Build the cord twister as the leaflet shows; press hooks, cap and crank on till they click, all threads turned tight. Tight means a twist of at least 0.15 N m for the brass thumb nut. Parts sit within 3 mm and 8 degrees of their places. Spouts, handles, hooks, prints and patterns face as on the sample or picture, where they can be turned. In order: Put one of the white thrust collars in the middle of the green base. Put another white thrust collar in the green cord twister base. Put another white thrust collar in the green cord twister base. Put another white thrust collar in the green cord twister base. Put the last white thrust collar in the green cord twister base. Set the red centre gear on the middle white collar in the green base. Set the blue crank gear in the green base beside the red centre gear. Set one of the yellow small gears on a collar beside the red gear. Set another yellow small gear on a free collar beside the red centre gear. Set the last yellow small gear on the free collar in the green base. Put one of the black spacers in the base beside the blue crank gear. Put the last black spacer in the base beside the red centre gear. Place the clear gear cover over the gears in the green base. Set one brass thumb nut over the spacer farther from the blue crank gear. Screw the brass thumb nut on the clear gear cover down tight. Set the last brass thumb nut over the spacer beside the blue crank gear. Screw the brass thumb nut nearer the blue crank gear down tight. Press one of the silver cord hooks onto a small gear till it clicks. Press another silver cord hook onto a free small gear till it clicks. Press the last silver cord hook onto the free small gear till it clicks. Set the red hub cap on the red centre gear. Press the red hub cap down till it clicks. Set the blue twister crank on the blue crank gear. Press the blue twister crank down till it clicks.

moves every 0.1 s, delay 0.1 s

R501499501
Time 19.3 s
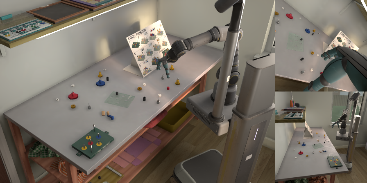C535 R533708587500600500452500588081t513490603i518589604m503590605e620656598

Rm500499500
Ri498500500m500484499
Ri496500500m500463488
R500500502i496500500m501452468
Ri497500500m502463463
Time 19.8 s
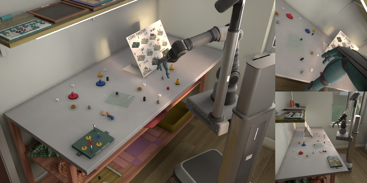C535 R533708587500600500452500588069t513490603i515589604m504554594e620656598

Rm502483472
hold
Rm500498494
Rm500500496
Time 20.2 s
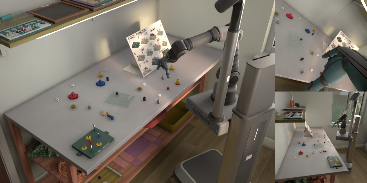C535 R533708587500600500452500588061t513489603i513589604m505536565e620656598

R501504505t500506501i500495501
R501512511t500509500i499490498
R502525521t500512495i500488494m500500499
R502538531t500513489i500487487
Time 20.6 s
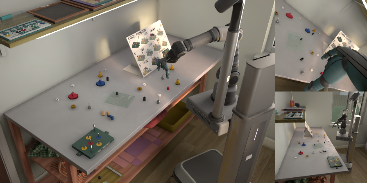C535 R533711590500600500452500588047t513498603i513578603m505537563e621656598

R503547538t500511487i500489488
R503552541t500511491i500490493
R503553542t501511495i501491498
R503554543t500504499i500497499
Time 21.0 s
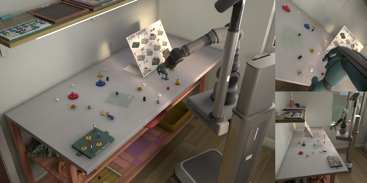C535 R534730604500600500452500588023t513514591i513563592m505537562e621656600

R503554543t501511497i502489496m500500498
R503554543t500502500i500498500m500499500
R503554542m500500501
R503554542t500498501i500502502m500500501
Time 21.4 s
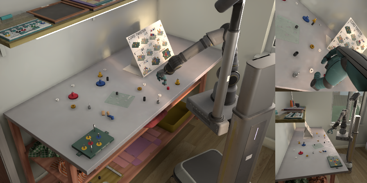C535 R534746617500600500452500588017t514518591i514560591m505536562e615657600

R503554542t500505498i501493498m500500499
R502553541t500501500i500501500m500500499
R502548535m500500501
R502539527i499504501m500500501
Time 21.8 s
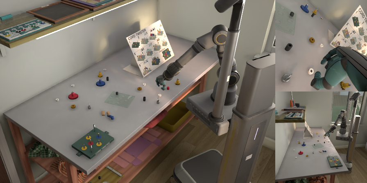C535 R535764630500600500452500588016t514520590i514559591m505536562e603660601

R502526517t500498500e478510497
Re489505496
hold
hold
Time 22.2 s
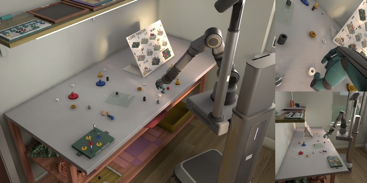C535 R535771634500600500452500588018t514518590i514560591m505536563e597663600

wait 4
R500499502
hold
hold
R501499501
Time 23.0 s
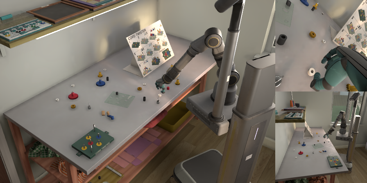C535 R535771634500600500452500588018t514518590i514560591m505536563e597663600

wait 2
R501505502
R501512503
R501520503499500500500
R501525503
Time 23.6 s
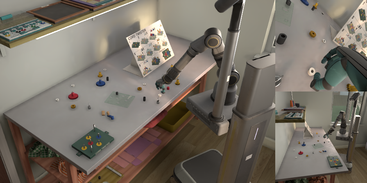C535 R535773635500600500452500588018t514518590i514560591m505536563e595664599

R501523502
R501518501
hold
R500504501
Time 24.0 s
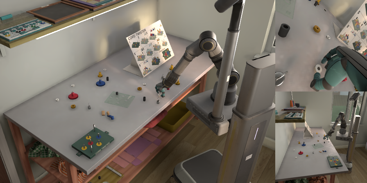C535 R535780635500600499452501588018t514518590i514560591m505536563e589668598

R500501501
hold
hold
Rt500503500i500497500
Rt501505500i501495500
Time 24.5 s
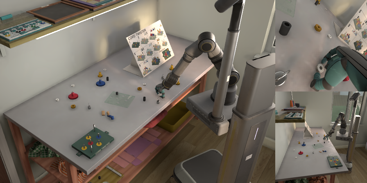C535 R535781635500600499452501588017t514518590i514560591m505536563e589668598

hold
Ri501495500
Rt500502500i500495500
Ri500495500
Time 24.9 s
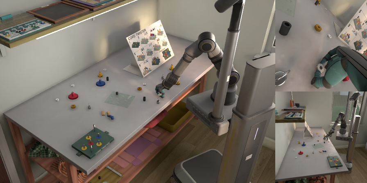C535 R535781635500600499452501588009t514523591i515553592m505536563e589668598

Rt500502500i500497500
Rt500499499i500499499m500500499
Rt500500499i500500499m500500498
Rt500501499i500498499
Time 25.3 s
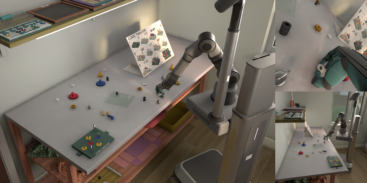C535 R535781635500600499452501588010t514522590i515553591m505536562e589668598

Rm500500498
Rm500500498
hold
hold
R501497501
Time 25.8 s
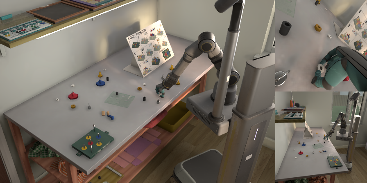C535 R535781635500600499452501588009t514523590i515552591m505536559e589668598

R501491501e500492499
R501482501e500483499
R501473500e501474499
R500467500e504470501
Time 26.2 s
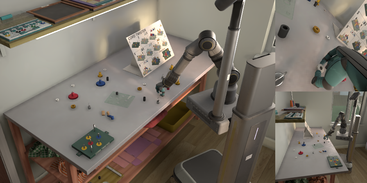C535 R535776635500600499452501588009t514523590i515552591m505536559e589663597

R500468501e503470501
R500470501e502472501
R501474501e499474500
R501479501e495477498
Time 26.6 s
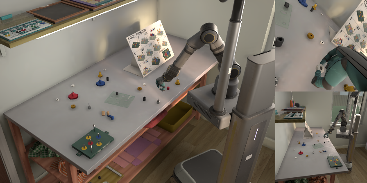C535 R535766635500600499452501588009t514523590i515552591m505536559e590653598

R501488501
hold
hold
hold
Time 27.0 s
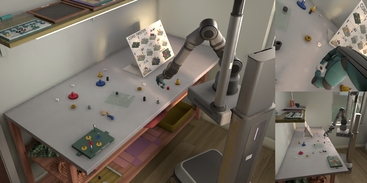C535 R535763635500600499452501588009t514523590i515552591m505536559e589650597

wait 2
R501494501
R501490501
R501485501
R501484500
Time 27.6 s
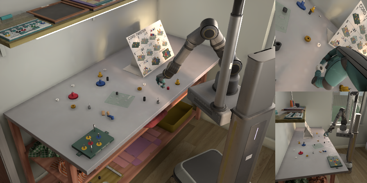C535 R535761635500600499452500588009t514523590i515552591m505536559e591648598

R500487500
R501493501
hold
hold
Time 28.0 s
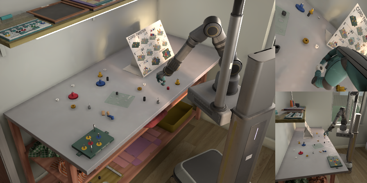C535 R535758635500600499452501588009t514523590i515552591m505536559e594647599

hold
hold
B503505503
B507513509
B512523517
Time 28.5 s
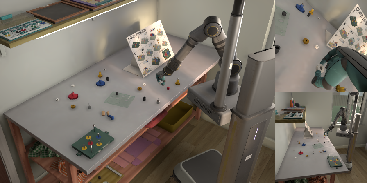C535 R533757634500600499451500587009t514523590i515552591m505536559e591647598

B516533524
B521542530
B525550535
B528556539
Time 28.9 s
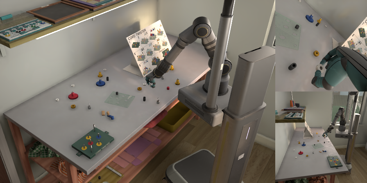C535 R512757625500600499445500583009t514523590i515552591m505536559e573647594

B529560543
B531563545
B531565546
B532566546
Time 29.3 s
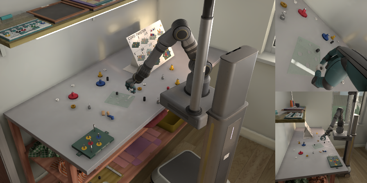C535 R480758608500600499435501576009t514523590i515552591m505536559e545647585

B531564545
B529561543
B527555540
B524549535
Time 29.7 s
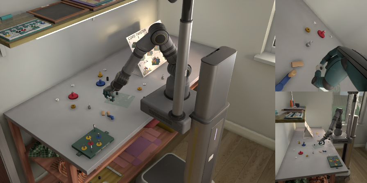C535 R448758584500600500425501566009t514523590i515552591m505536559e518647572

R501499501 B521541529
B516533523
B512523517
B507513510
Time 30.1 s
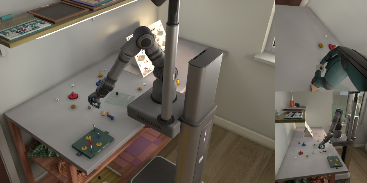C535 R436758573500600500421501562009t514523590i515552591m505536559e504647563

hold
hold
hold
hold
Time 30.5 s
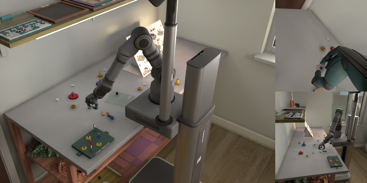C535 R435757572500600499421501561009t514523590i515552591m505536559e503647562

hold
hold
hold
B502500500
B508500500
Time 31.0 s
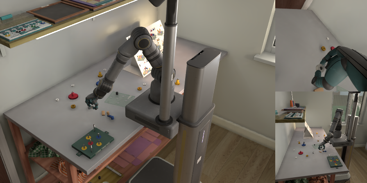C535 R435758572500600500421500561009t514523590i515552591m505536559e503647562

B512500500
B510500500
hold
hold
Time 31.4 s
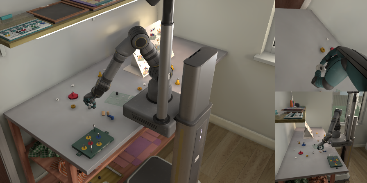C535 R431758575500600499421501561009t514523590i515552591m505536559e500647565

hold
hold
hold
R500493500500499500500
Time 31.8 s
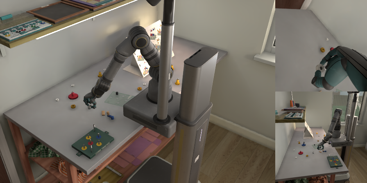C535 R432758574500600500421501561009t514523590i515552591m505536559e500647564

R501486497500497500500
R502486486500491500500
R503491474500485500500
R503499464500480500500
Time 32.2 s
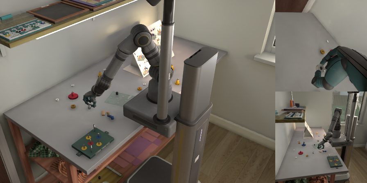C535 R432754570500600500416500555009t514523590i515552591m505536559e503645566

R504503460499477500500
R504507459499476501500
R504509459499475501500
R504510458499476501500
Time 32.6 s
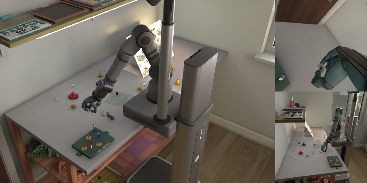C535 R434756557500600499405500530009t514523590i515552591m505536559e504645563

R504510458500476500500
R504509458500476500500
R504509458500475500500
R504510458499475501500
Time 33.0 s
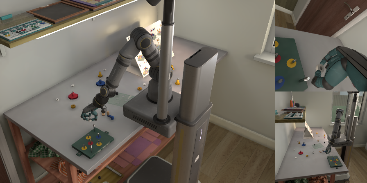C535 R435760540500600500400500499009t514523590i515552591m505536559e502647561

R504510459499475501500
R503512459499476501500e479510506
R503513460499477500500e476512508
R503515467499481500500e474514509
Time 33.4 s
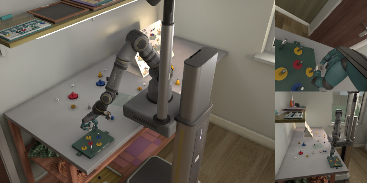C535 R437764526499600499404499471009t514523590i515552591m505536559e496650562

R502515477499486500500e476514509
R501511488e483511507
hold
hold
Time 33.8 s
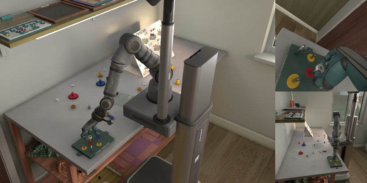C535 R437768522499600499407499463009t514523590i515552591m505536559e489654564

hold
R500502501500500501500
R500506501501500501500
R500508501e491507502
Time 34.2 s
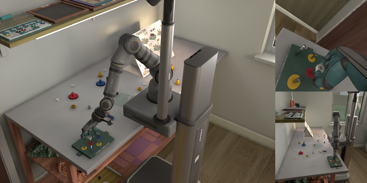C535 R437768522499600499407498463009t514523590i515552591m505536559e489655564

R500510501e489508504
R500512501
R500515501
R500517501
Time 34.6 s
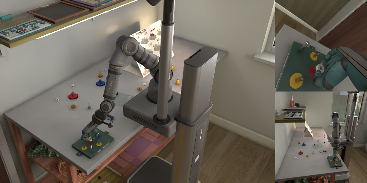C535 R437773522498600500407498463009t514523590i515552591m505536559e485658565

R501517501
R501512501
hold
hold
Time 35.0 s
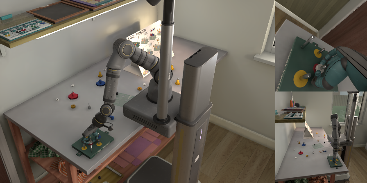C535 R437777522498600500407498463009t514523590i515552591m505537558e481661565

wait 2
Ri500499500
Ri500499500
Rt500499500i500501500
Rt500498500i500502500
Rt500497501i500503500
Rt500496500i500503500
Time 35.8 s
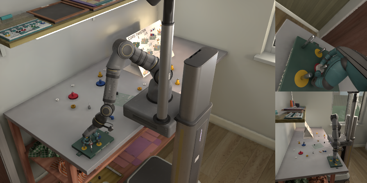C535 R437777522498600499407498463011t514522590i515554592m505537558e481661565

Rt499496500i499507500m500500502
hold
Rt500499500m500500503
Rm500500503
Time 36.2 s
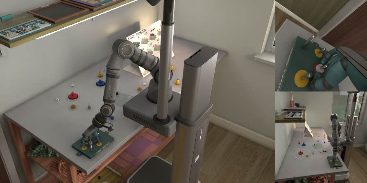C535 R437777522498600499407498463018t514518590i514560592m505536560e481661565

R500495500m500501504e501498504
R500486500m500501504e507491506
R497474505500503500500
R492464514500506500500
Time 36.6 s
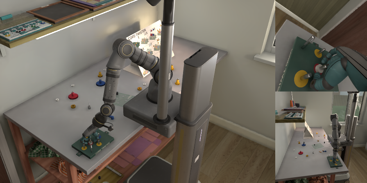C535 R437775521498600499407498463019t514518590i514561592m505537564e483659566

R484466528500510500500m500499499
R475477541500511500500
R469490551500511500500m500499498
R465498556500511500500m500500499e494501519
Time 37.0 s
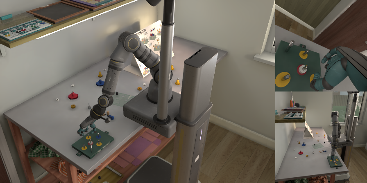C535 R430765533498600500403498474018t514518590i514561592m505536563e488653571

R465501557500510500500e491505519
R464502558500510500500
R465503558500510500500
R465503558500511500500
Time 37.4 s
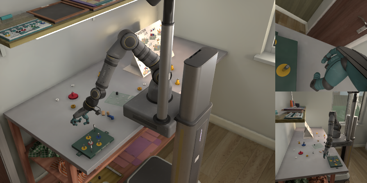C535 R419765549499600500401499484018t514518590i514561592m505537563e485655578

R465503557500511500500
R465503557500510500500
R465503557500510500500
R466503557500510500500
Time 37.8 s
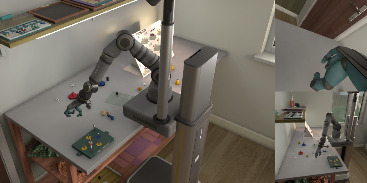C535 R407767568499600500400499496018t514518590i514561592m505537563e481659583

R466503557500510500500
R465503556500510500500
R465503556500510500500e482525497
R465503556500510500500e481529497
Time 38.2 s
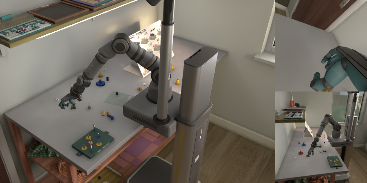C535 R393768589500600499400500510018t514518590i514561592m505537563e475666583

R465503557501510500500e481533500
R465502557501511501500
R465503557501511501500
R466504556500511501500
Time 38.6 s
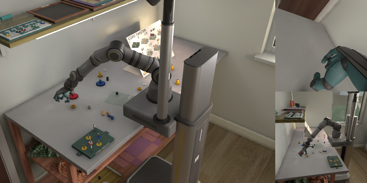C535 R383769606500600500402500520018t514518590i514561592m505537563e469679583

R470506549500509500500
R477507537500506500500
R486507523500504500500
R493505512500502501500
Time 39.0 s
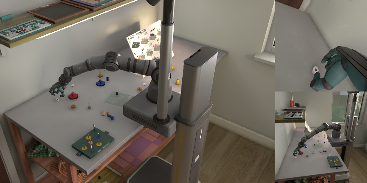C535 R373771621501600500404501529018t514518590i514561592m505537563e465695588

hold
hold
R500499500
hold
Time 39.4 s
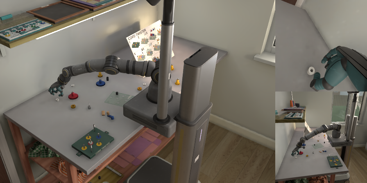C535 R372772623500600500405500531018t514518590i514561592m505537563e465697589

R500500500
R500504499
R500510499
R500517498
R500521499
